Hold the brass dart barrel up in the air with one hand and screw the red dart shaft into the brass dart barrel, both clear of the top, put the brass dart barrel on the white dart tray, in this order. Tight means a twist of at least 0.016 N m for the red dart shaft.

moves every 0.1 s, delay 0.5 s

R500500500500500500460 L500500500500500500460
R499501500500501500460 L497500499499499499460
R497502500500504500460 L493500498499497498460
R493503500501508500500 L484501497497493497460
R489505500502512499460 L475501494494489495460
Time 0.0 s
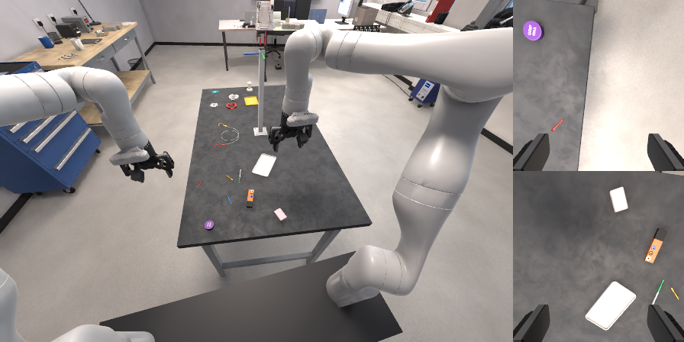C549 R529612376500600500403500476085e590527327 L413624351499600501403500476086e387526278

R484507501502517499460e481496497 L464501492492485492465
R481509501503521499470e473493492 L456501491490481491500
R478510501504524499500e469492489 L452501489487479491500
R477510500504525500500e468493489 L451502488486479492500
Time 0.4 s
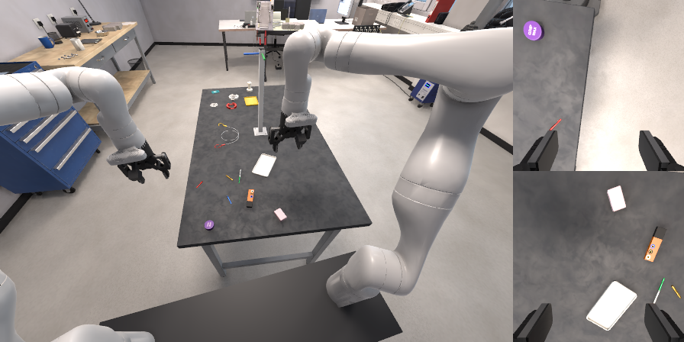C549 R528613376500600500402500480075e589527327 L411624350501600499404501473066e386526278

R478510500504525500500e469495489 L456502490487482493500
R478510500504525500500e470496490 L464501492488485494500
R478510501505524501500e470498491 L473501494491489496500
R479509501505524501500e472499491 L484501496494493498500
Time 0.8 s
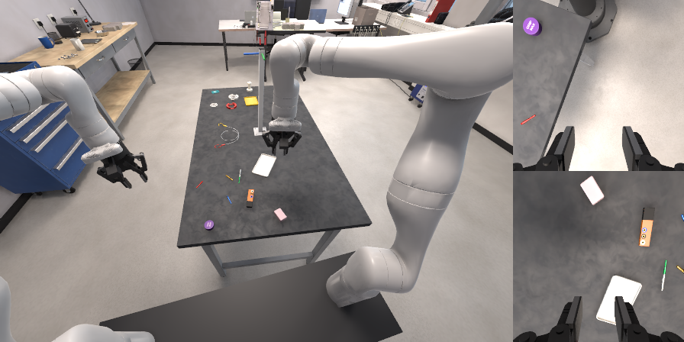C549 R519617376503600504401502514024e577525325 L391625345516598486417506445035e374531280

R479509500505524501500e471500491 L491501498496496500500
R478511501505524501500e471502492 L496501499
R478511500505524502500e470503491
R478511501505524502500e469503490
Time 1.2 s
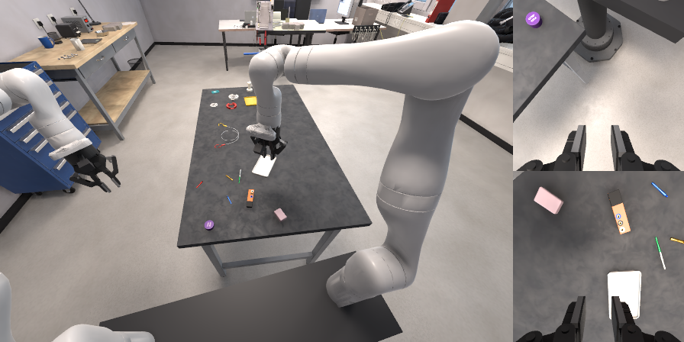C549 R510622377505600508411501546024e567524322 L376625342529593476431503428024e365537284

R478510501506524502500e468505489
R477511500506525502500e467506488
R478511500506524503500e467507487
R479511501506523503500e469508487
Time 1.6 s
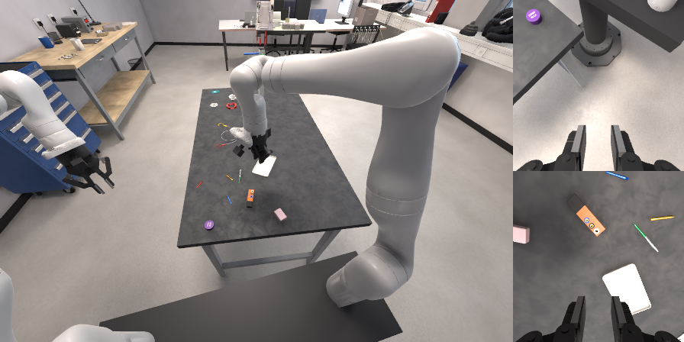C549 R499627377508599513439494579024e550524318 L373625341531591474435500424024e362541286

R480509501506522503500e473509490
R480509500505521503500
R481510501505521503500
R480510500506521503500
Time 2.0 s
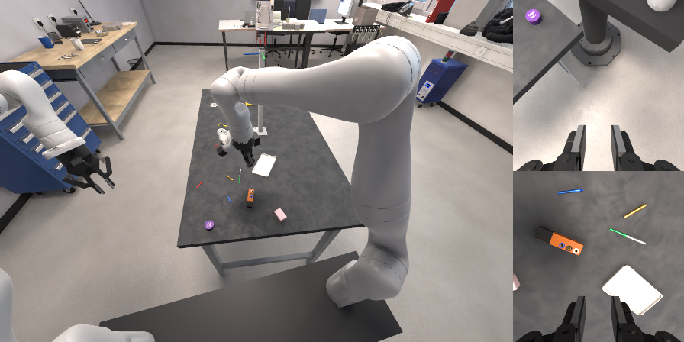C549 R491631377510598517469487594024e539526314 L373625341531591473435500424024e362541286

R480509500506521503500
R480509501506521504500
R480510501506522504500
R479511500507522505500
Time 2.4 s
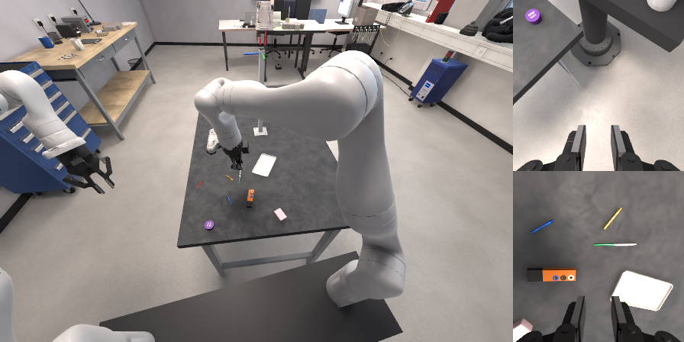C549 R482635378512597521503479598024e527530310 L373625341531591473435500424024e362541286

R479511500507522505500
R480510501507522505500
R479510501507522505500
R479510501507522505500
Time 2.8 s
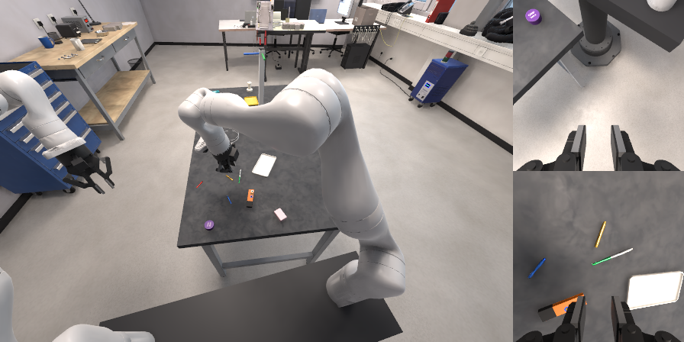C549 R473639378514596525536471589024e517535308 L373625341531591473435500424024e362540286

R478510501507522506500
R478511501508522506500
R478511500508522506500
R478511500508522507500
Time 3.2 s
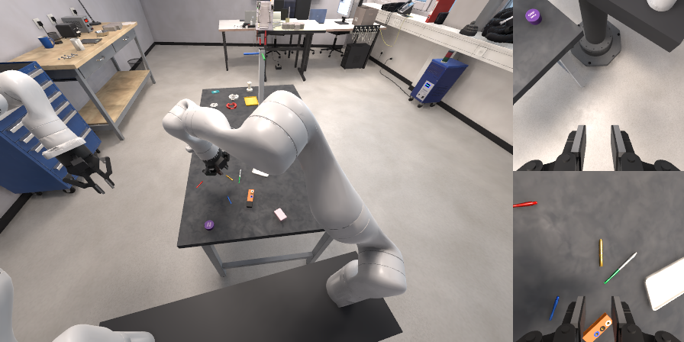C549 R462644378517594530569467564024e505544305 L373625341531591473435500424024e362540286

R479510502508522507500
R480510501507521507500
R480511501508521507500
R480510501508521507500
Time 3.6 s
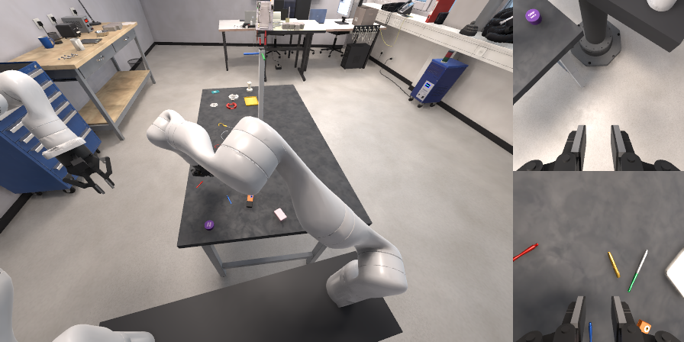C549 R454649378519592533588468537024e497551303 L373625341531591473435500424024e362540286

R478511499508520507500
R480509502508520508500
R481510501507519508500e485531500
R484509502507516506500e488528502
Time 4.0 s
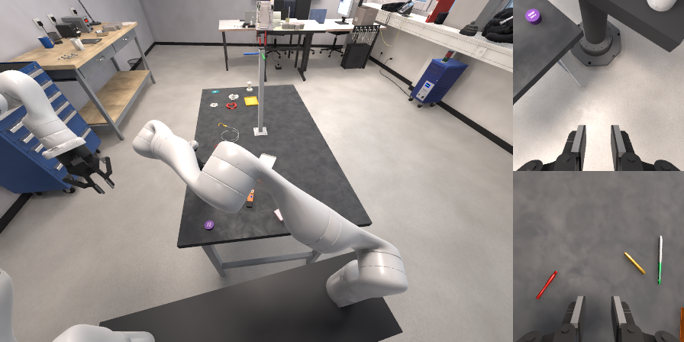C549 R445653379521590537597477501024e488562301 L373625341531591474435500424024e362540286

R486508499506513505500
R491504501504509504500
R496502502502505502500
R498501501501502501500
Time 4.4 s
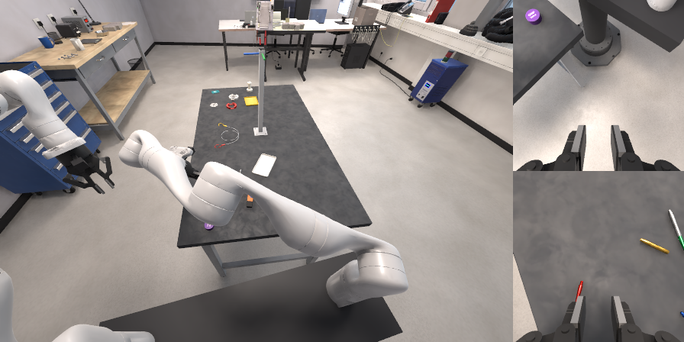C549 R435658379524588541593492465024e479578301 L373625341531591474435500424024e362540286

hold
hold
hold
R500503500
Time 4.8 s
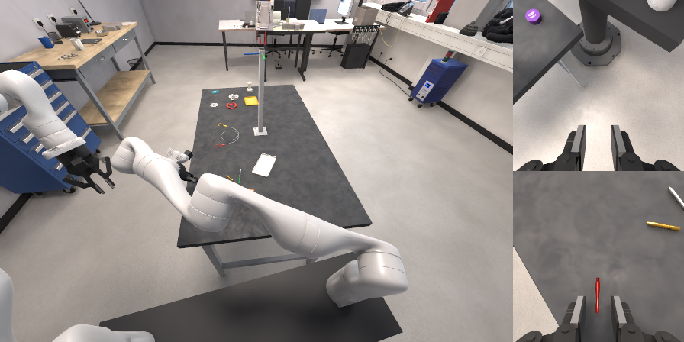C549 R430660379525587543587499451024e477585303 L373625341531591474435500424024e362540286

R500506500
R501512500
R501517500
R501519499
R500518500
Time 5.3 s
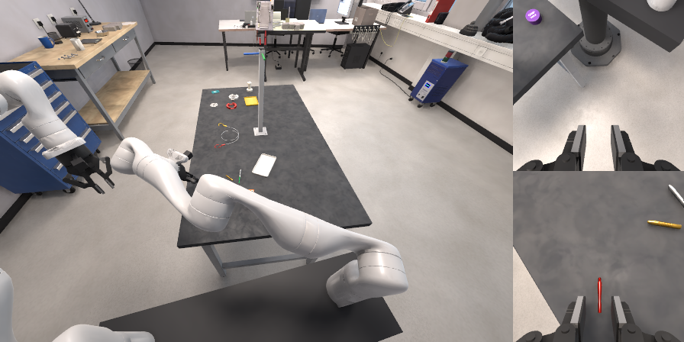C549 R430660379525587544587500451024e477585303 L373625341531591474435500424024e362540286

R500512500
R500508500
R500504499
hold
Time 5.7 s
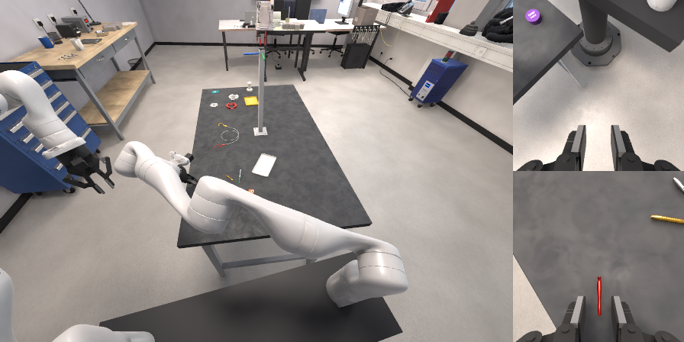C549 R430666379525587543587500451024e476588302 L373625341531591473435500424024e362540286

hold
R500501500500500500476
hold
hold
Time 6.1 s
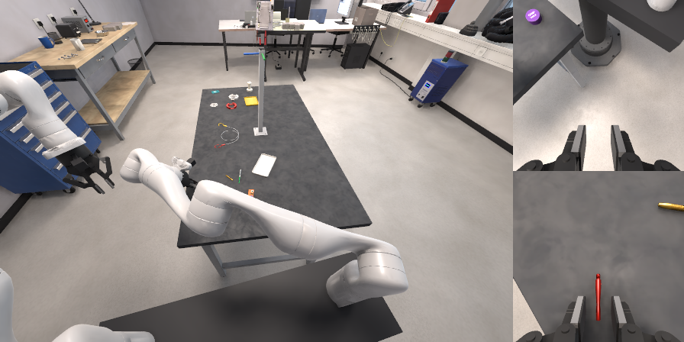C549 R430671379525587544587500451024e475589301 L373625341531591473435500424024e362540286

hold
hold
hold
hold
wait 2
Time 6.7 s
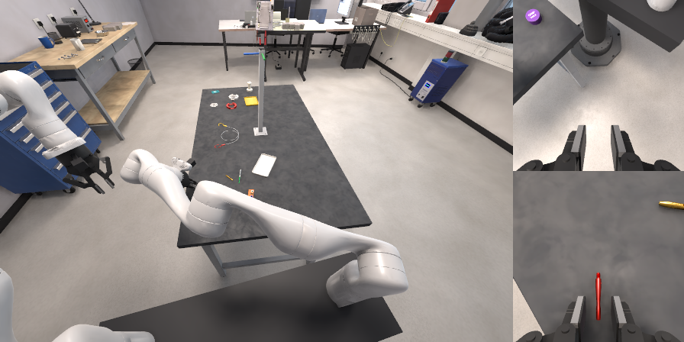C549 R430671379525587544587500451021e475589301 L373625341531591473435500424024e362540286

hold
R500494501
R501486500
R502472500499499500500 L504501502
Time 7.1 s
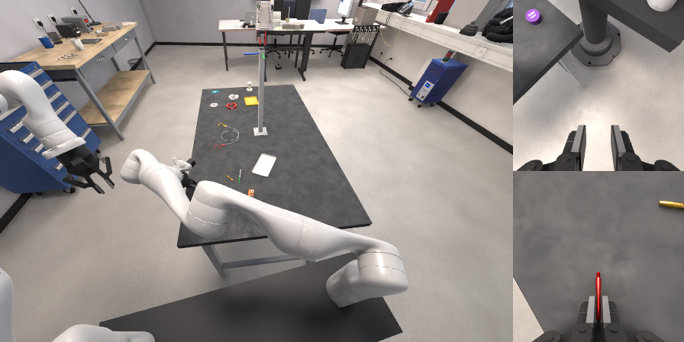C549 R430671379524587544587500451003e475589301 L373625341531591474435500424024e362540286

R503465500497498500500 L509503505
R508469500494495501500 L517506509
R516479499491491501500 L524510513
R522486498489486501500e525453504 L533513517
R525489496486483502500e534448515 L539515521
R528492495484481503500e543449524 L544515523
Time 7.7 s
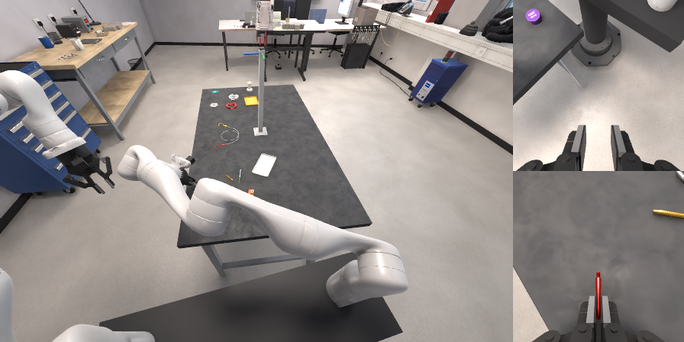C549 R431663378524587543588500452003e478583302 L374625342531591474435500424024e363541287

R530491495484480505500e549453531 L545516524
R530490494485479506500e553459534 L544517524
R529490495486479507500e555467537 L544516524
R529491495486479508500e555475537 L543516524
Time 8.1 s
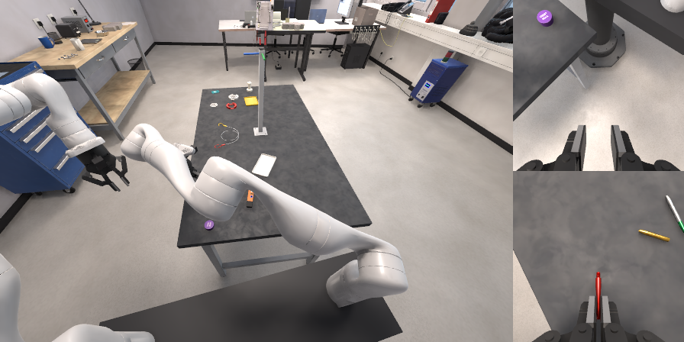C549 R438654378517593533595494468003e488564305 L386630348531591473435500424024e367543294

R529491495487480508500e555482536 L543516523
R529491496488480509500e556487536 L542516523
R529491496488480510500e555493535 L542516522
R529491497489481511500e556498535 L542516522
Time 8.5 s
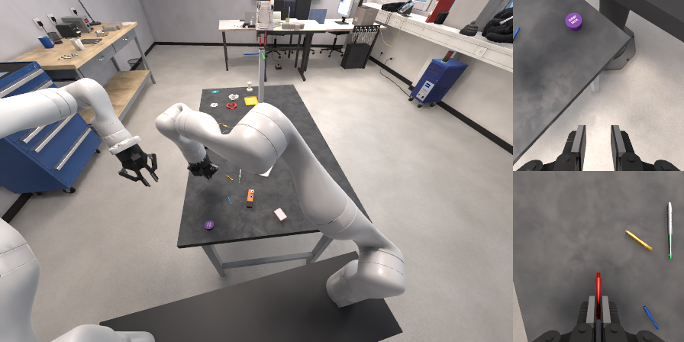C549 R451650375503599514600497501003e511545319 L406638359530591473435499424024e375548306

R529491497490481512500e556503534 L542516523
R530492496490480513500e557509534 L543516523
R531492496490480514500e559515535 L543516524
R531491497491481516500e560521534 L544517524
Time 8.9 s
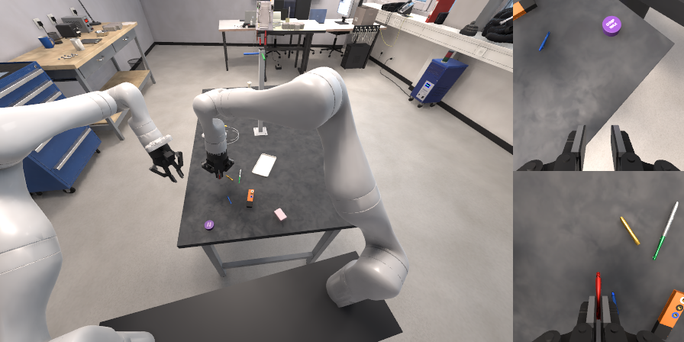C549 R462647373490600498595510528003e528540330 L423644368530591473435500424024e382554314

R531490497491481517500e561527533 L542516523
R531491497492482517500e559533531 L536514519
R531492497493483517500e552534526 L530512516
R530492497493483518500e545532520 L521509512
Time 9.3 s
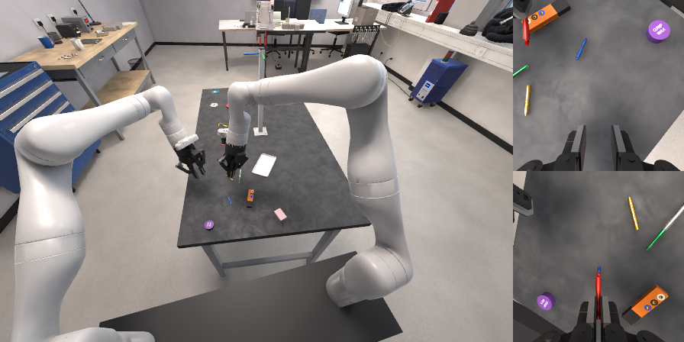C549 R477642371475594476576534556003e559541348 L444652380531591473435500424024e398567328

R529492497494484519500 L513506508
R527493497495487518500 L506502505
R523494498495489515500 L503501501
R516496498496492511500 L501500500
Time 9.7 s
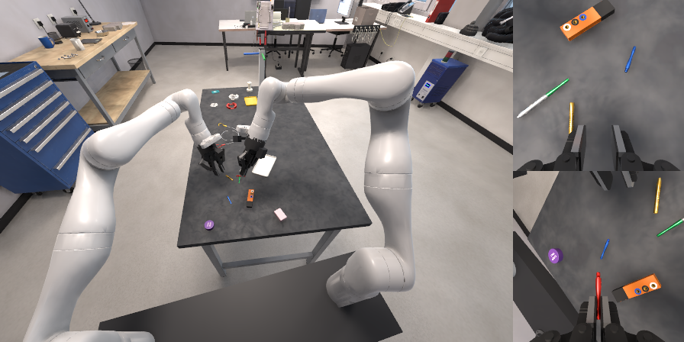C549 R490638369462583459546555569003e585552359 L461658389531591473435500424024e414581336

R509498499498495507500
R504500499
R502500500499499501500
hold
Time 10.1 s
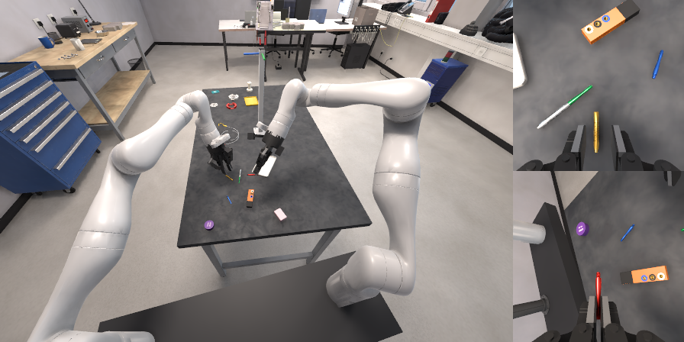C549 R502634368453568444512568572003e600564364 L466660392531591474435500424024e418586338

hold
L500500500
L500503500
L500506500
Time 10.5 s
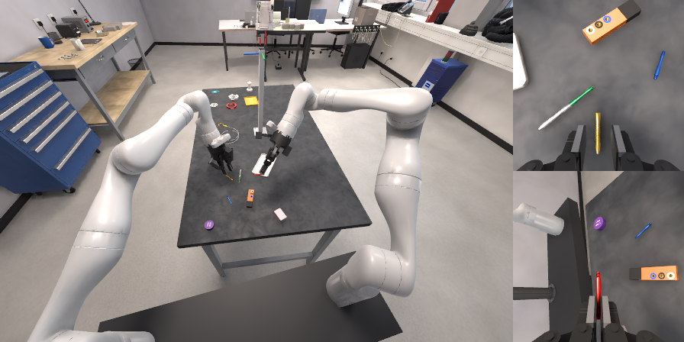C549 R506633367451562439501570571003e604568365 L466660392531592474435500424024e418586338

L500512500499500500500
L500517500
L501520500
L501518500
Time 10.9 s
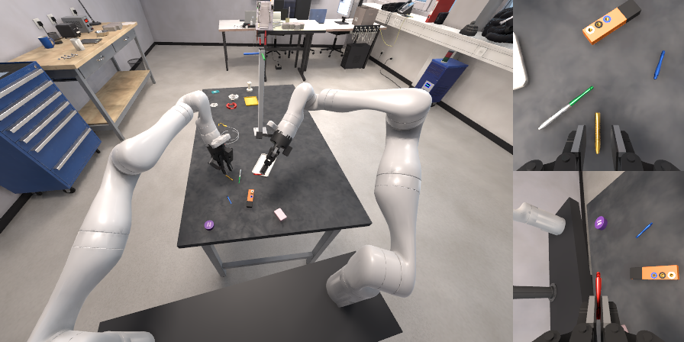C549 R506633367451562439501571571003e604568365 L466660392531592474435500424024e418586338

L500513501
L500507500
L500503500
hold
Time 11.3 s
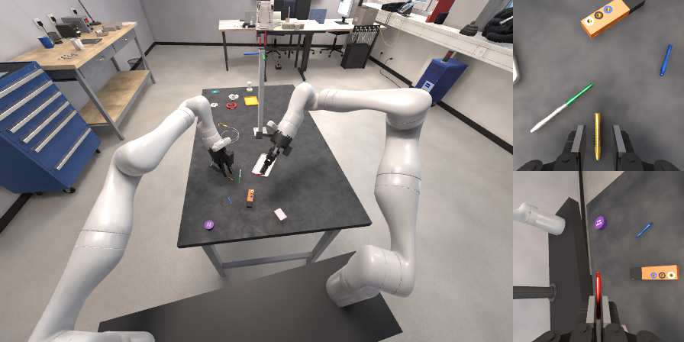C549 R506633367451562439501571571003e604568365 L467666392531591473435500424024e418588339

hold
L500500500500500500476
hold
hold
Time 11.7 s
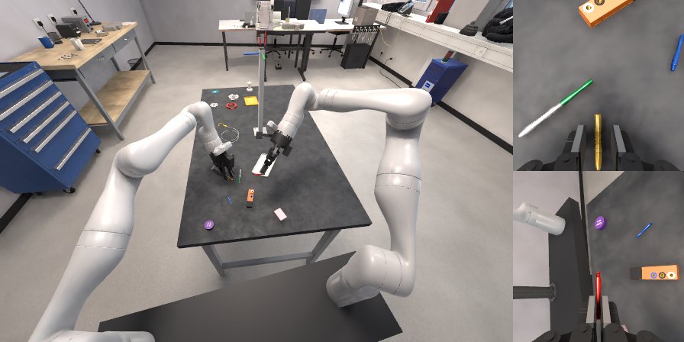C549 R506633367451562439501571571003e604568365 L467671392531591473435500424024e418591339

hold
L500501500
hold
hold
hold
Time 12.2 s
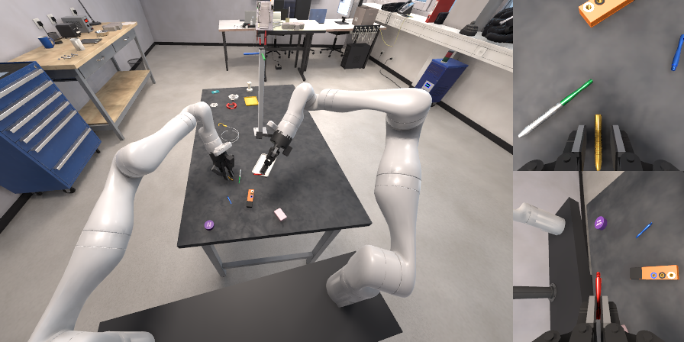C549 R506633367451562439501571571003e604568365 L467671392531591473435500424019e417590339

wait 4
R496500500 L500496500
R492500500 L500488500
R487500500 L501475499501499500500
R485501500 L502466498501498500500
R487500500 L502466494502495500500
R491500500 L503471489503493500500
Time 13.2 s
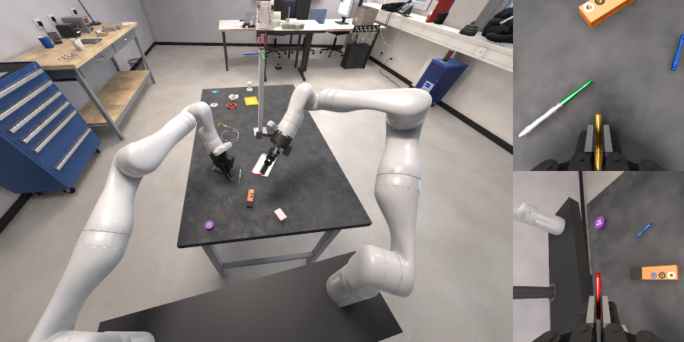C549 R506633367451562439501571571003e604568365 L467671392531591473435500424006e417590339

R496500500 L504476487504491500500
L505481486504489499500
L504486484504488499500
L504484483505488499500
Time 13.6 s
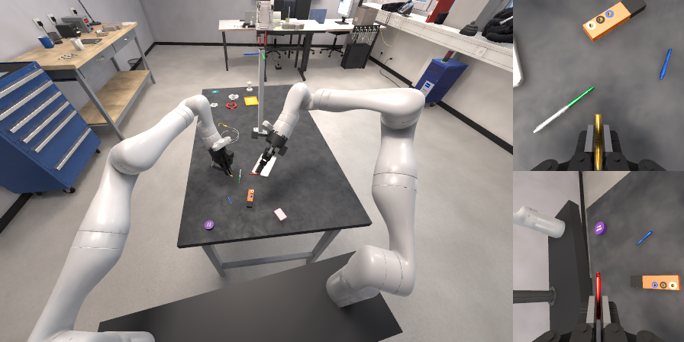C549 R501633367451562439501571571003e600568367 L467662392531592475436500423006e417585338

R500500500 L506481481506487499500
L506481479506485498500
L507479477506483497500
L507477475507482496500
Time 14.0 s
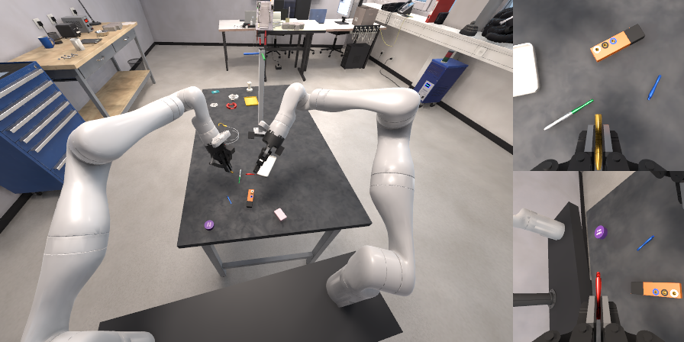C549 R499633367451562439501571571003e598568367 L469651385535593485449505414006e408560325

L508477475507483496500
L508482479505485496500
L510487485503489497500
L513491490502494498500
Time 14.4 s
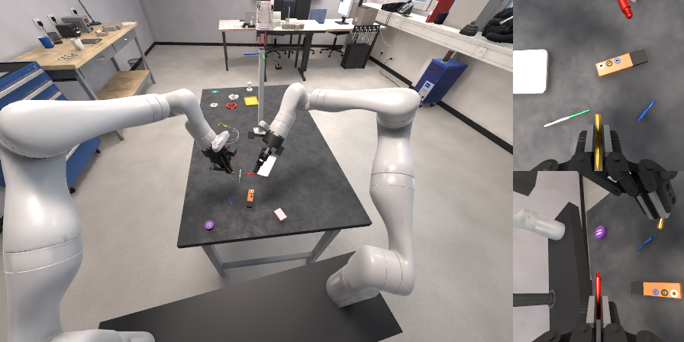C549 R499633367451562439501571571003e598568367 L472644378538593499466513407006e404546313

L516495494501497499500
L512498497
L507500500
hold
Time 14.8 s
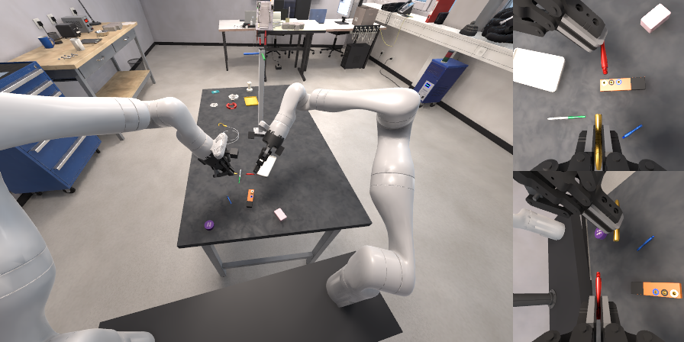C549 R499633367451562439501571571003e598568367 L475635367541590518492523403006e404530293

hold
hold
R499500501
R498501501
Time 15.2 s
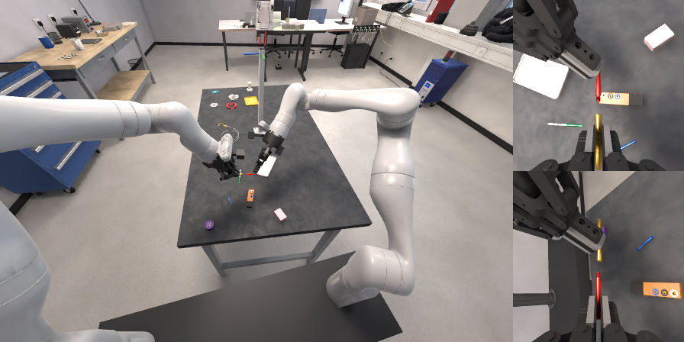C549 R499633367451562439501571571003e598568367 L481632364541588522499525403006e408527288

R498501500500499499500
R498501500
R497500501
R497500500
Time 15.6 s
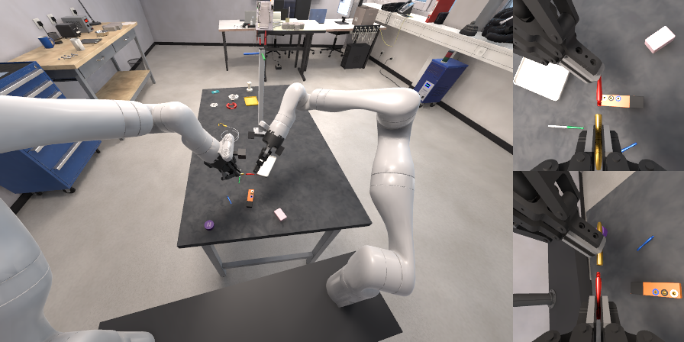C549 R499633367451562439501571571003e598568367 L482632364541588522499525403006e408527289

hold
R499500500
R499500500
R498500500
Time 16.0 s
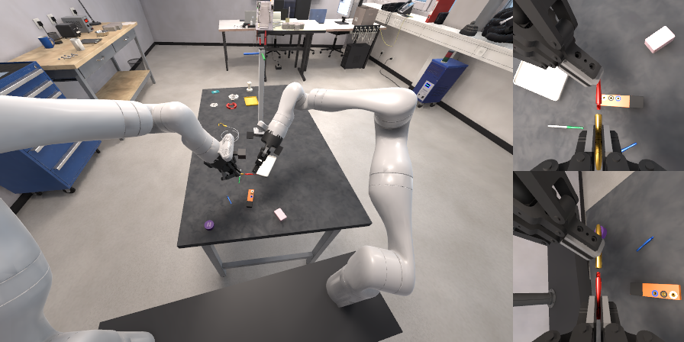C549 R498633368452562439501571571003e596569368 L482632364541588522499525403006e408527289

R498500500
hold
R499500500
R499500500499500501500 L500500500501500500500
